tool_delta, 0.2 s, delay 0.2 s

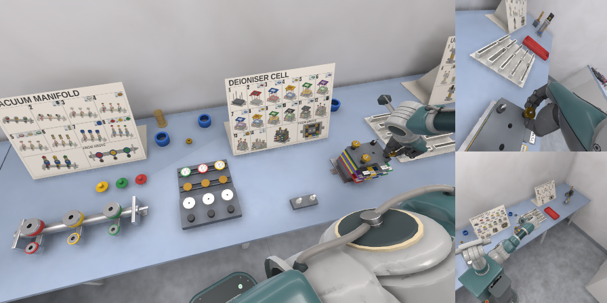R 553 584 401, 0 100 1, 99 0 15, 16, tips 12 29 124, 24 59 125, 7 61 125, -10 42 56, -22 42 51. Base. Head -27 55. Camera 714, 0 82 57, 100 0 0

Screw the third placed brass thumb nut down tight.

R499500500500500527485t508529489i497488495m499486494r500501499l500500500 B500500500
